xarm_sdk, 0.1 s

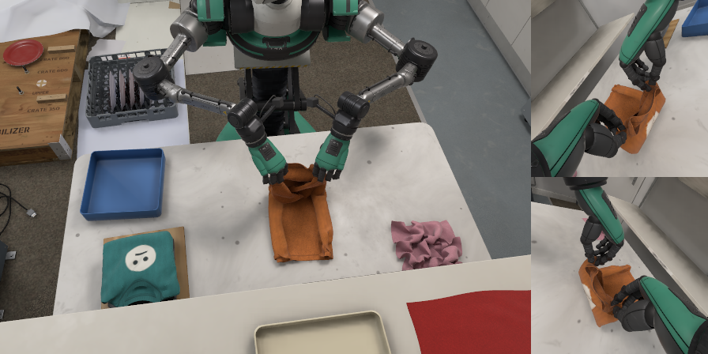R 603 -42 132, -12 5 -99, 81 59 -6, 0, tips 17 48 121, 25 58 126, 4 53 123, -12 51 121, -27 52 110. L 604 87 131, -11 -2 -99, -87 49 8, 0, tips 17 -44 122, 19 -58 126, 3 -56 125, -13 -51 122, -28 -53 109. Base. Camera 1217 -131 1093, -53 5 -85, 7 100 2
right.set_servo_cartesian([603.1, -42.2, 132.4, -176.3, -6.2, 125.8])
right.set_gripper_position(0)
right.move_thumb(17.5, 48.3, 121.2)
right.move_index(25.4, 58.4, 126.0)
right.move_middle(3.7, 52.8, 123.1)
right.move_ring(-12.3, 50.7, 121.4)
right.move_little(-27.1, 52.5, 109.6)
left.set_servo_cartesian([604.0, 87.1, 131.3, 175.1, -4.1, -118.8])
left.set_gripper_position(0)
left.move_thumb(16.6, -43.9, 121.7)
left.move_index(18.9, -58.5, 125.6)
left.move_middle(3.2, -56.1, 125.0)
left.move_ring(-12.6, -51.1, 121.8)
left.move_little(-27.6, -53.1, 109.5)
base.move(0.0, 0.0, 0.0)

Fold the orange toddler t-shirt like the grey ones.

right.set_servo_cartesian([603.1, -42.4, 132.3, -176.3, -6.2, 125.8])
right.move_thumb(19.2, 68.8, 110.2)
right.move_index(19.9, 39.4, 117.8)
right.move_middle(4.2, 48.3, 121.1)
left.set_servo_cartesian([604.2, 87.1, 131.1, 175.1, -4.1, -118.8])
left.move_thumb(18.9, -66.5, 110.3)
left.move_index(19.7, -40.2, 118.4)
left.move_middle(4.4, -48.1, 121.0)
left.move_ring(-12.6, -51.0, 121.8)
left.move_little(-27.5, -53.6, 109.5)
base.move(9.2, 0.0, 0.0)
